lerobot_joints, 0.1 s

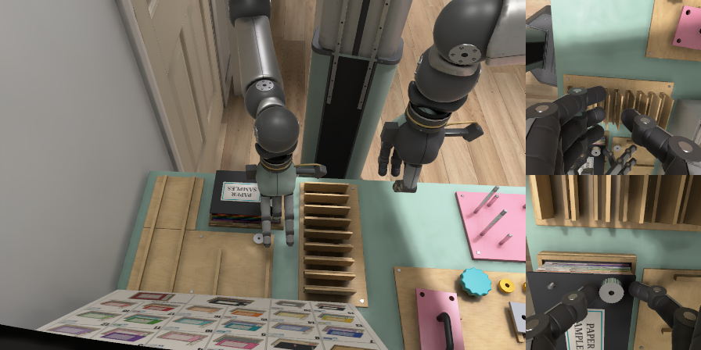R joints -10 4 -22 106 -7 -95 11, 371 -100 65, 1 0 -100, 95 31 1, 31, tips 0 -25 144, 23 98 133, 0 24 146, -23 98 133. L joints 88 30 -112 127 -72 -16 17, 353 119 217, 1 0 -100, 98 20 1, 15, tips 0 17 145, 23 -16 147, 0 -15 147, -23 -16 147. Torso joints 914. Base. Camera 793 0 783, -55 -17 -82, -26 96 -2
{"right_j1.pos": -10.0, "right_j2.pos": 3.5, "right_j3.pos": -21.9, "right_j4.pos": 106.1, "right_j5.pos": -7.2, "right_j6.pos": -95.1, "right_j7.pos": 11.1, "right_grip.pos": 25, "right_thumb_x.pos": 0.0, "right_thumb_y.pos": -25.3, "right_thumb_z.pos": 144.5, "right_index_x.pos": 23.0, "right_index_y.pos": 98.0, "right_index_z.pos": 133.2, "right_middle_x.pos": 0.0, "right_middle_y.pos": 23.5, "right_middle_z.pos": 146.3, "right_ring_x.pos": -23.0, "right_ring_y.pos": 98.2, "right_ring_z.pos": 133.1, "left_j1.pos": 87.7, "left_j2.pos": 29.7, "left_j3.pos": -112.4, "left_j4.pos": 126.8, "left_j5.pos": -72.1, "left_j6.pos": -16.1, "left_j7.pos": 16.9, "left_grip.pos": 12, "left_thumb_x.pos": 0.0, "left_thumb_y.pos": 17.0, "left_thumb_z.pos": 144.7, "left_index_x.pos": 23.0, "left_index_y.pos": -15.9, "left_index_z.pos": 146.9, "left_middle_x.pos": 0.0, "left_middle_y.pos": -15.4, "left_middle_z.pos": 146.6, "left_ring_x.pos": -23.0, "left_ring_y.pos": -15.8, "left_ring_z.pos": 147.1, "t1.pos": 913.5, "forward.pos": 0.0, "left.pos": 0.0, "turn_left.pos": 0.0}

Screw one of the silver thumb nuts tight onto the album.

{"right_j1.pos": -10.4, "right_j2.pos": 1.6, "right_j3.pos": -18.1, "right_j4.pos": 105.7, "right_j5.pos": -18.8, "right_j6.pos": -95.2, "right_j7.pos": -8.9, "right_grip.pos": 25, "right_thumb_x.pos": 0.0, "right_thumb_y.pos": -24.9, "right_thumb_z.pos": 144.5, "right_index_x.pos": 23.0, "right_index_y.pos": 100.1, "right_index_z.pos": 131.6, "right_middle_x.pos": 0.0, "right_middle_y.pos": 23.6, "right_middle_z.pos": 146.3, "right_ring_x.pos": -23.0, "right_ring_y.pos": 102.7, "right_ring_z.pos": 128.9, "left_j1.pos": 87.7, "left_j2.pos": 29.7, "left_j3.pos": -112.4, "left_j4.pos": 126.8, "left_j5.pos": -72.1, "left_j6.pos": -16.2, "left_j7.pos": 16.9, "left_grip.pos": 12, "left_thumb_x.pos": 0.0, "left_thumb_y.pos": 16.9, "left_thumb_z.pos": 144.7, "left_index_x.pos": 23.0, "left_index_y.pos": -15.9, "left_index_z.pos": 146.9, "left_middle_x.pos": 0.0, "left_middle_y.pos": -15.9, "left_middle_z.pos": 146.5, "left_ring_x.pos": -23.0, "left_ring_y.pos": -15.9, "left_ring_z.pos": 147.0, "t1.pos": 913.5, "forward.pos": -0.1, "left.pos": -0.1, "turn_left.pos": 0.0}
